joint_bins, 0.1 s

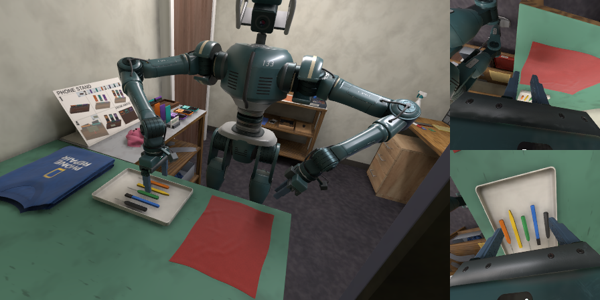R joints 82 43 -108 96 -98 67 -37, 460 -205 906, 0 1 -100, 100 4 0, 94. L joints 68 75 -103 120 -86 43 -55, 321 219 911, -1 -51 -86, 100 0 -1, 24. Torso joints 493. Base. Camera 979 195 1417, -83 -25 -49, -35 93 11

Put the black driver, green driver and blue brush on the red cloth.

124 129 128 118 129 124 120 218 128 128 128 128 128 128 128 57 128 128 128 128
